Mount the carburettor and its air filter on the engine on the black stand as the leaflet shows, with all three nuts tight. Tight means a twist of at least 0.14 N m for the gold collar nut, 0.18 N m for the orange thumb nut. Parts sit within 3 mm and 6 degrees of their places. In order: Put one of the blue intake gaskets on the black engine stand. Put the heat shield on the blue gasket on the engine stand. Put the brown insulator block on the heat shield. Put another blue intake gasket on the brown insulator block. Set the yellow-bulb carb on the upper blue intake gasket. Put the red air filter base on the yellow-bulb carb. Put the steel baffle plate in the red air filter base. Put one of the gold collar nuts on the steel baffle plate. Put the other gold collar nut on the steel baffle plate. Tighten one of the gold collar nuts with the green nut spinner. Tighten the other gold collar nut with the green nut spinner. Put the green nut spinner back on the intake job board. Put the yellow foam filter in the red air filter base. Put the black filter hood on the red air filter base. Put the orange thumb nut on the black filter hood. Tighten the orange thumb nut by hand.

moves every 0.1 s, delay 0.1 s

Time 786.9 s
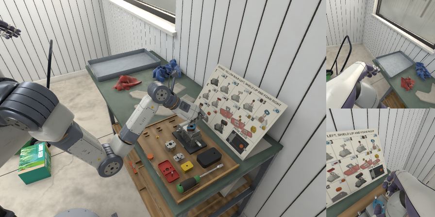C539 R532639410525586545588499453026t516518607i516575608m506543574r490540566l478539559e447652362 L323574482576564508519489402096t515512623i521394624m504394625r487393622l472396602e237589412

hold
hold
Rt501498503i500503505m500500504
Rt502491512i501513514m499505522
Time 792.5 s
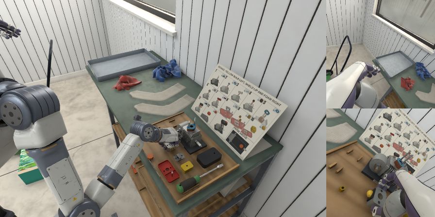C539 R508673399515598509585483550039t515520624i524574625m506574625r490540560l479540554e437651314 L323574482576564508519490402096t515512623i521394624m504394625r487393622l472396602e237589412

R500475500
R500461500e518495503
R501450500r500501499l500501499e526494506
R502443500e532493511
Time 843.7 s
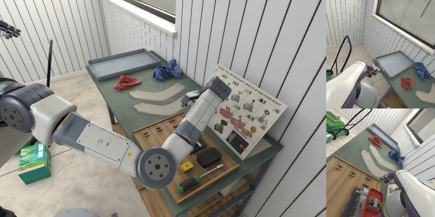C539 R529633409498600507462493592096t515488623i524606624m507607625r490541566l479539559e494606323 L323574482576564508519490402096t515512623i521394624m504394625r487393622l472396602e237589412

hold
R501499497500507501500t500505502i500492502m500494500
R502498494500516501500t500512501i500484501m500488500
R503496490500527502500m500488500
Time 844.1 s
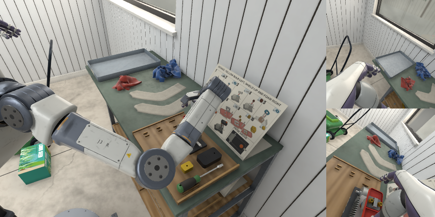C539 R529633409498600507464493593096t515489623i524604625m506605625r490541566l479539559e494607322 L323574482576564508519489402096t515512623i521394624m504394625r487393622l472396602e237589412

R503494487500533502500t500512500i500490500m500488500
R503494486500537502500t500512500i500488500m500488500
R503494485500539502500t500513500i500488500m500488500
R503494486501539502500t500512500i500490500m500488500e484511482
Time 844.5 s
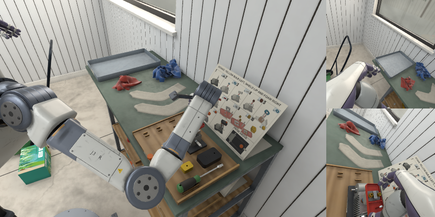C539 R531631403499600508512492599062t515507624i524583626m506586625r490541566l479539559e488614315 L323574482576564508519490402096t515512623i521394624m504394625r487393622l472396602e237589412

R504494486501538502500t500504500m500495500
R504494486501539503500t500503500i500498500m500496500
R503494485500539503500t500499500m500499500
R503494486500539503500t500507499i500496499m500495499r500500499l500500499
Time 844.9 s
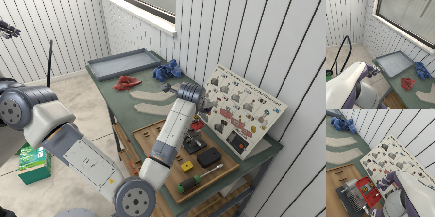C539 R532629398500600510560492579047t515515624i524576626m506578626r490541566l479539559e482618309 L323574482576564508519490402096t515512623i521394624m504394625r487393622l472396602e237589412

R503496485501539502500t500502500i500501500m500499500r499500500l501500500
R502499483503539501500t500507499i500498499m500496499
R500503480504538500500t500499500i500502500m500501500l500500501
R497509476507538499500e485517497
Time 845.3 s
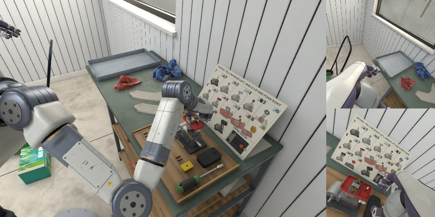C539 R533627391503599512592493538039t515520624i524574625m506574625r490541566l479539559e480621309 L323574482576564508519489402096t515512623i521394624m504394625r487393622l472396602e237589412

R494515473509537497500e477522493
R491522468512536494500e463530489
R489527465514534492500e451534488
R486535461516533489500e435538485
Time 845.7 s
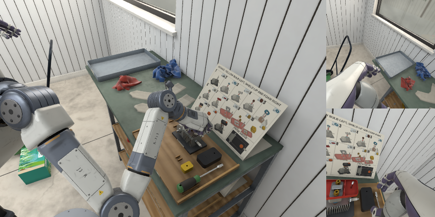C539 R531634380517596521598485488043t515518624i524576625m506576625r490541566l478539560e471629307 L323574482576564508519489402096t515512623i521394624m504394625r487393622l472396602e237589412

R484540460517531486500e424536486
R482543459518529484500e413532489
R482544459518528483500e416520489
R482543461518527483500e430506486
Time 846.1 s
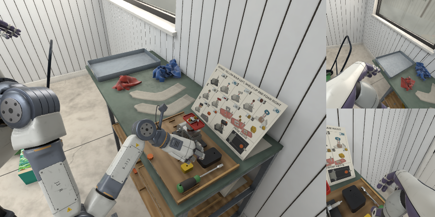C539 R526648365545584530580477445044t515518624i524576625m506576625r490541566l478539560e442643302 L323574482576564508519490402096t515512623i521394624m504394625r487393622l472396602e237589412

R483542463517525484500e449496484
R487532472513519488500e471493486
R491523480509513491500e486494490
R496512489505507495500e497495493
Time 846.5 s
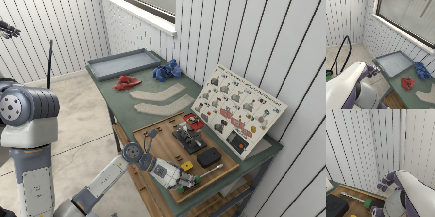C539 R521662352569567529555478420044t515518624i524576625m506576625r490541566l478539560e421644296 L323574482576564508519490402096t515512623i521394624m504394625r487393622l472396602e237589412

R498507494503504497500e502497495
Re503498497
hold
hold
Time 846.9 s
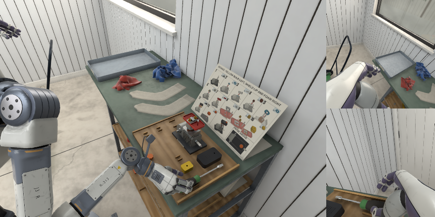C539 R520664349573563528550479416044t515518624i524576625m506576625r490541566l478539560e420642294 L323574482576564508519489402096t515512623i521394624m504394625r487393622l472396602e237589413

hold
R500508500501501501500e506497496
R499516499e511493493
R499521499e515491490
R499519499e515492492
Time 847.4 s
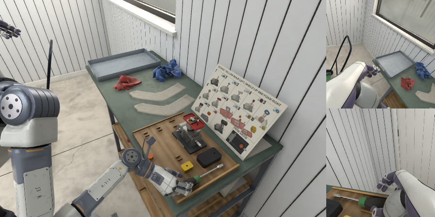C539 R520668349573563527550480416044t515518624i524576625m506576625r490541566l478539560e422641292 L323574482576564508519489402096t515512623i521394624m504394625r487393622l472396602e237589412

R499517500e511496495
R499514500e504500500
R500508501e501501502
hold
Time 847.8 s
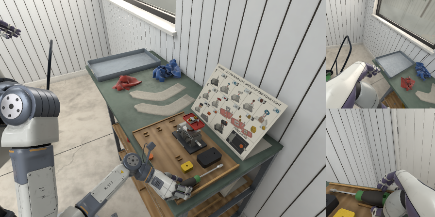C539 R520675349573563527550480416043t515518624i524576625m506576625r490541566l478539560e426639290 L323574482576564508519490402096t515512623i521394624m504394625r487393622l472396602e237589413

hold
Rt500506500i500495500m500495500
Rt500512500i500489500m500489500
Ri500489500m500489500
Rt499510500i500489500m500489500
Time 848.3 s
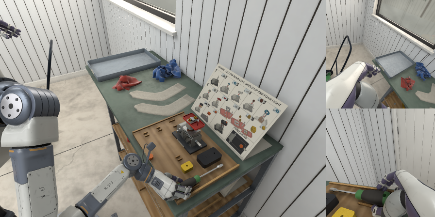C539 R520675349572563527550480416033t516523624i524571625m506571625r490541566l478539560e426639291 L323574482576564508519490402096t515512623i521394624m504394625r487393622l472396602e237589412

Rt499501499i499500499m500500499l501500499
R500501500t500507498i499499499m500499498r500500498l501500498
Rt500512496i499498498m500497497r500500497l501500497
Rt500510497i499496499
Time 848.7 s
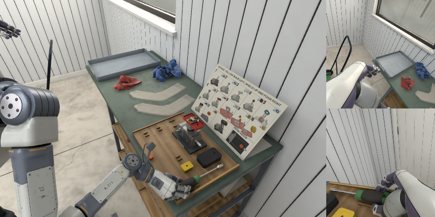C539 R520675349572563527550480416029t516524624i524568625m506568625r490541565l479539559e426639291 L323574482576564508519490402096t515512623i521394624m504394625r487393622l472396602e237589412

Rt500510498i499494499m500494499r500500497l501500497
Rr500500497
Rl500500498
Rr500501497l500500498
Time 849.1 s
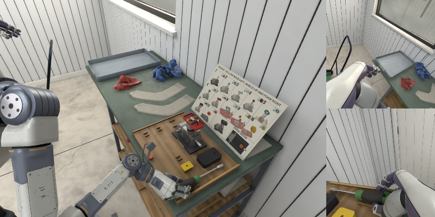C539 R520675349572563527550480416028t516525624i523568625m507568625r490540561l479539555e426639291 L323574482576564508519490402096t515512623i521394624m504394625r487393622l472396602e237589412

hold
Rr500501497l500501498
R501495500501500500500
R503485501502500501500
R505474502504500502500t500509498i500496499m499496498r500501498l500501499
R507467503505500503500t500507498e511495495
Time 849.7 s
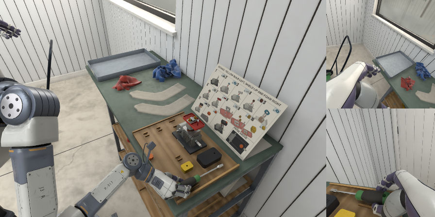C539 R520673349572563528550481415028t516525624i523568625m507568625r490541557l478540552e426639290 L323574482576564508519489402096t515512623i521394624m504394625r487393622l472396602e237589412

R509464504506500504500r500501499l500501499e515494496
R512463506506500504500t500509498e519496499
R515465507507500503500t500510498r500501500e520498503
R516467509506500503500t501511498i499496499m500495499e523499506
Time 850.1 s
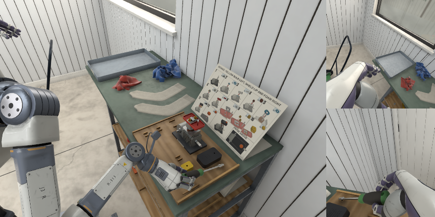C539 R523661351569564532550489414027t515525624i524567625m506568625r490542556l478541551e431637289 L323574482576564508519489402096t515512623i521394624m504394625r487393622l472396602e237589412

R516470509506500503500e523499507
R515475508505500503500e521500508
R511484505e515500506
R505492503
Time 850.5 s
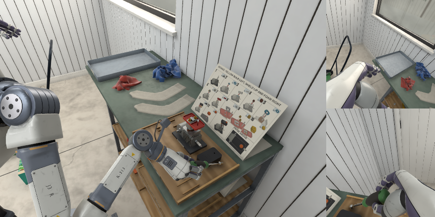C539 R529649354567565538551498414026t515526624i523567625m506568625r490543556l478542551e440637292 L323574482576564508519490402096t515512623i521394624m504394625r487393622l472396602e237589412

R501498501
hold
hold
R505495503497499504500t501516496i499493498m500491497
R511489506492497509500t501520495i499491498m500489497
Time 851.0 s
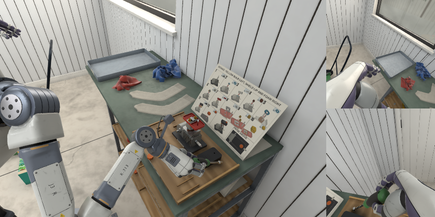C539 R531646355566565538550500414026t515526624i523567625m506568625r490543556l478542551e442637293 L323574482576564508519490402096t515512623i521394624m504394625r487393622l472396602e237589412

R518482510487495513500t501520494i499491498
R522481512484494516500t501520494i499491498e557479516
R524480514483491515500m500488496e557473516
R524480515482488514500
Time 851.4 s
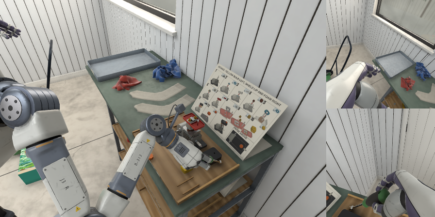C539 R536641358553579531555496417025t515527624i524566625m506568625r490543556l478542551e457632297 L323574482576564508519490402096t515512623i521394624m504394625r487393622l472396602e237589412

R523483515482486511500
R523483515483484510500
R523482514484483509500
R523479513485481509500
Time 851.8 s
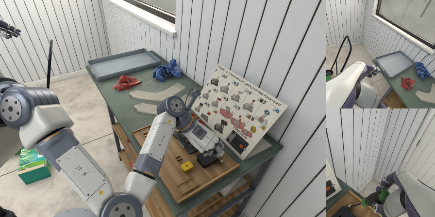C539 R545634364534592518571488430025t515527624i524566625m506568625r490543556l478542551e475621302 L323574482576564508519489402096t515512623i521394624m504394625r487393622l472396602e237589412

R522472513486480508500
R520463513488479508500e525467510
R514458512491476504500e517473506
R506459512494473501500
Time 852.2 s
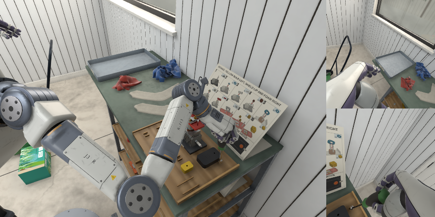C539 R553624368519598507588486455025t515527624i524566625m506568625r490543556l478542551e486609306 L323574482576564508519490402096t515512623i521394624m504394625r487393622l472396602e237589412

R498467511497471497500
R493475511499470495500
R491481511501469495500
R491482511501469495500e490510490
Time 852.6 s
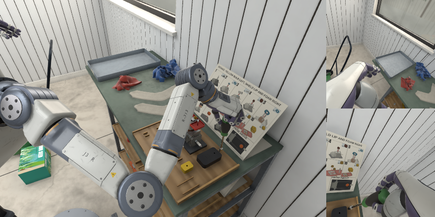C539 R554612373517598507598484486025t515527624i524566625m506568625r490543556l478542551e487606305 L323574482576564508519489402096t515512623i521394624m504394625r487393622l472396602e237589412

R492482512502469494500e491507491
R492483511502469494500
R491482511502469495500
R491482511501469495500
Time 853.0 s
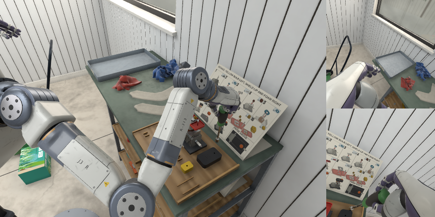C539 R550604378520597517592476532025t515527624i524566625m506568625r490543556l478542551e483609302 L323574482576564508519489402096t515512623i521394624m504394625r487393622l472396602e237589412

R492482511501470495500
R493482512501470494500
R493481512502469495500
R492482512501469495500
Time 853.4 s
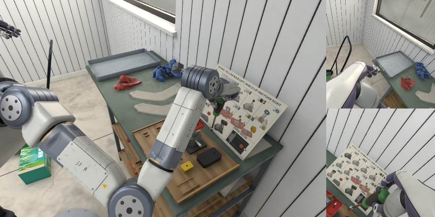C539 R547597383517595526569470565025t515527624i524566625m506568625r490543556l478542551e484610303 L323574482576564508519490402096t515512623i521394624m504394625r487393622l472396602e237589412

R492482511501469495500
R492482511501469495500
R492482512502469495500
R493483512501470495500
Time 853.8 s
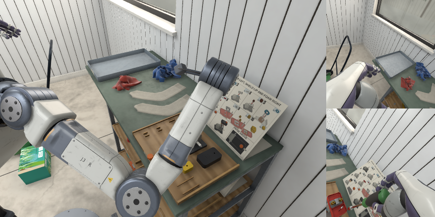C539 R544590388511594533534465587025t515527624i524566625m506568625r490543556l478542551e488606307 L323574482576564508519490402096t515512623i521394624m504394625r487393622l472396602e237589412

R494491510501471495500e513481512
R496501507501472495500
R498511504501478496500
R499513502501484497500
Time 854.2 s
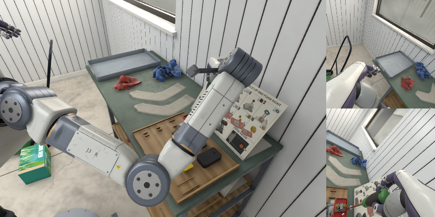C539 R541585392504593537499463593025t515527624i524566625m506568625r490543556l478542551e493599312 L323574482576564508519489402096t515512623i521394624m504394625r487393622l472396602e237589412

R500511500500491499500
R500507500500496500500
hold
hold
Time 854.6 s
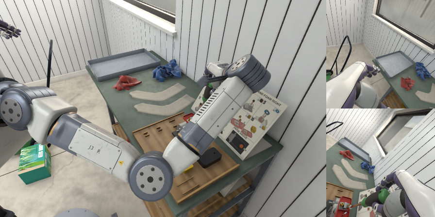C539 R541590392500592538480462590025t515527624i524566625m506568625r490543556l478542551e494599314 L323574482576564508519490402096t515512623i521394624m504394625r487393622l472396602e237589412

R500499499500500500500
R500500499
R500500500
R499502500502500500500
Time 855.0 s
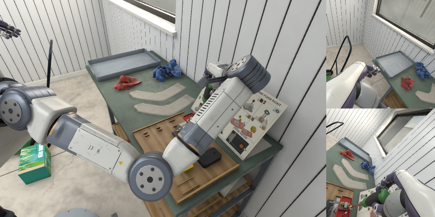C539 R541590392500592538479462590025t515527624i524566625m506568625r490543556l478542551e494599314 L323574482576564508519490402096t515512623i521394624m504394625r487393622l472396602e237589412

R498505500504500499500
R497508500506500498500
R498508500506500498500
R498506499505500499500
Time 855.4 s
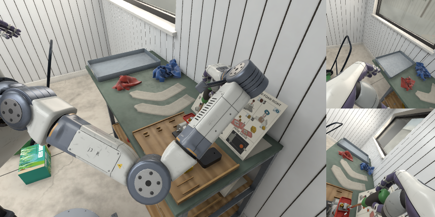C539 R540592393500591541479460589025t515527624i524566625m506568625r490543556l478542551e492602313 L323574482576564508519489402096t515512623i521394624m504394625r487393622l472396602e237589412

hold
R499501500
hold
hold
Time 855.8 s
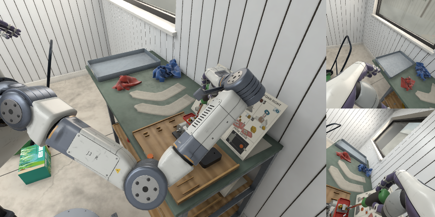C539 R540594393502589546479455587025t515527624i524566625m506568625r490543556l478542551e491605312 L323574482576564508519490402096t515512623i521394624m504394625r487393622l472396602e237589412

hold
R500504500500501501500
R501507500501499501500
R500506501501492498500
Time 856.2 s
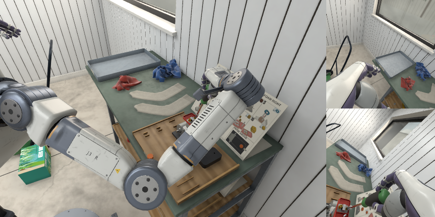C539 R540595393501589546480455587025t515527624i524566625m506568625r490543556l478542551e491605312 L323574482576564508519490402096t515512623i521394624m504394625r487393622l472396602e237589412

R500503503501489496500
R499502507499505502500e498500496
R499502508498521509500e491508487
R497502509498507503500
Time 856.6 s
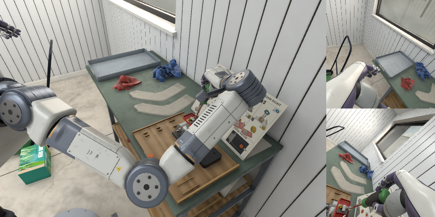C539 R540595394500588547474455585025t515527624i524566625m506568625r490543556l478542551e491604313 L323574482576564508519490402096t515512623i521394624m504394625r487393622l472396602e237589412

R497501511499485493500
R498498520493490494500
R496495528486511501500
R493495532481513500500
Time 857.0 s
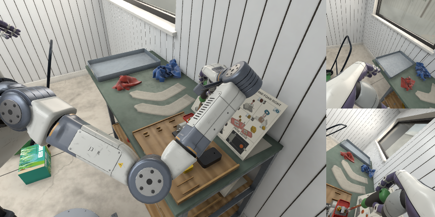C539 R539594399502591541475461589025t515527624i524566625m506568626r490543556l478542551e493601314 L323574482576564508519490402096t515512623i521394624m504394625r487393622l472396602e237589412

R491496532480501496500
R493498530482498495500
R495499527485504496500
R497500516491506498500
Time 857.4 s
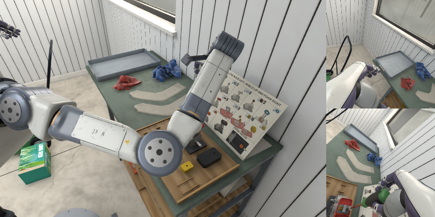C539 R536593410508598516481486597025t515527624i524566625m506568626r490543556l478542551e499587319 L323574482576564508519489402096t515512623i521394624m504394625r487393622l472396602e237589412

R498498506
hold
hold
Rm500487494
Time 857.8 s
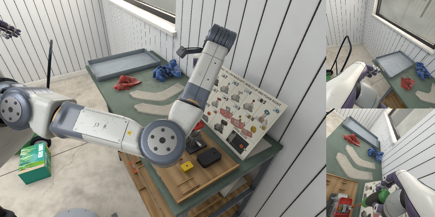C539 R535592412510599510485492598025t515527624i524566625m506568626r490543556l478542551e500582322 L323574482576564508519490402096t515512623i521394624m504394625r487393622l472396602e237589412

R500500501500510500500
R500500500500529500500
R500500500500545500500
R500500500500554500500e498501494
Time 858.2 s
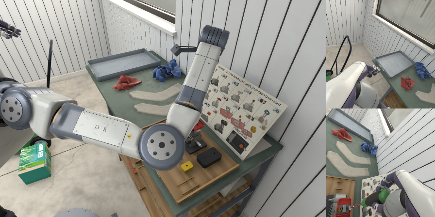C539 R535593412512599507508492599025t515527624i524566625m506568625r490543556l478542551e500584321 L323574482576564508519489402096t515512623i521394624m504394625r487393622l472396602e237589412

R500500501500556500500
R500500502500557500500
R500500502501553499500
R500500502500546499500
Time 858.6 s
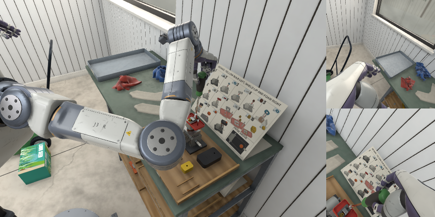C539 R536593412513599498574492567025t515527624i524566625m506568625r490543556l478542551e500582321 L323574482576564508519490402096t515512623i521394624m504394625r487393622l472396602e237589412

R500501501500529500500
R501503500499507500500
R501504499500493500500
hold
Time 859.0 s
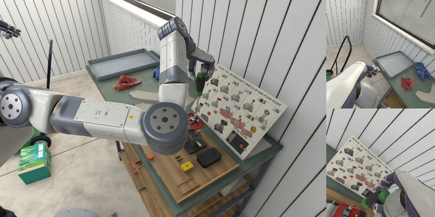C539 R536593412513599494590491543025t515527624i524566625m506568625r490543556l478542551e502575326 L323574482576564508519489402096t515512623i521394624m504394625r487393622l472396602e237589412

R500503499500497500500
hold
hold
R501503500499498501500t501510498i499495499m500494498
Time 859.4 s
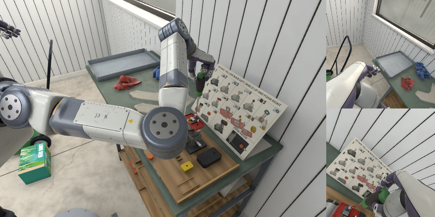C539 R535593412513599495588491546025t515527624i524566625m506568625r490543556l478542551e501577325 L323574482576564508519490402096t515512623i521394624m504394625r487393622l472396602e237589412

R501503500500497501500t501500500i500499500m500499500
R502503499501496503500t500498500i500502500m500502500
R501503499501492504500t499496500i500504500m500504500
R501503499500475505500t499495500i500507500m500506500r500499502l500499501
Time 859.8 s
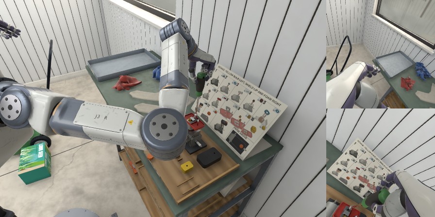C539 R535593412512599496587492549028t516525624i524567625m506569625r490543556l478542551e501577325 L323574482576564508519490402096t515512623i521394624m504394625r487393622l472396602e237589412

R501501500500456504500m500504500r500500504l500500503e495517486
R501500499500445504500i500503500r500499504l500499503
R501500499500443504500r500497504l501497504
R501499500500443504500m500499500r500498504l501498504
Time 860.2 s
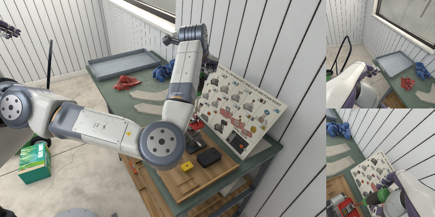C539 R536594412506600500546497589039t515520624i524574626m506574625r490542560l478541554e500582320 L323574482576564508519490402096t515512623i521394624m504394625r487393622l472396602e237589412

R501499501499443504500r500499505l501499503
R500500501499444503500
R500500501498444502500l500500502
R500500500499444501500
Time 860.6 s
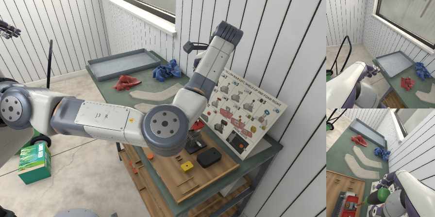C539 R536594412501600501481500598038t515520624i524574626m506573625r490540565l479539558e502576326 L323574482576564508519490402096t515512623i521394624m504394625r487393622l472396602e237589412

R500498500500446501500t500506500i500495500m500495500e502457550
R499499501501460500500t500510500
R499500502500480500500t500505500i500494500m500495500
R500501500499514500500t500504500i500494500m500495500
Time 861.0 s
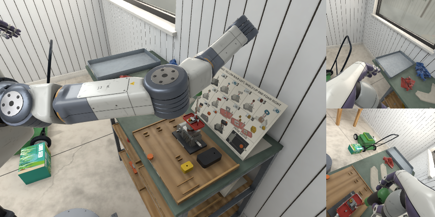C539 R535594412500600501421500561028t515526624i524569626m506569625r490540566l478539559e503561342 L323574482576564508519489402096t515512623i521394624m504394625r487393622l472396602e237589412

R501501498499543500500t500502500i500498500m500499500
R501501497500560500500t501508498i499498499m500498499r500500499l501500499
R500500499501564500500t502514496i499496498m500496498r500500497l501501497
R500500501501564500500t502515496i499494498m500494498
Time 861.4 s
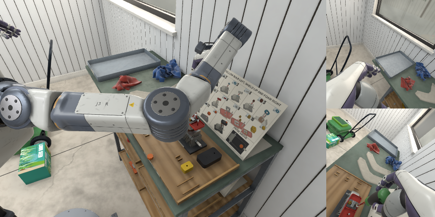C539 R536594412500600499455501589026t515526625i524567626m506567625r490540566l479539559e503569331 L323574482576564508519490402096t515512623i521394624m504394625r487393622l472396602e237589412

R500500503501563499500i499493498m500493497r500500497l501500497
R500500502501561499500m500493498r500500497l500500498e495517486
R500499500501562499500l500500498
R500499499501562500500r500500497l500500498
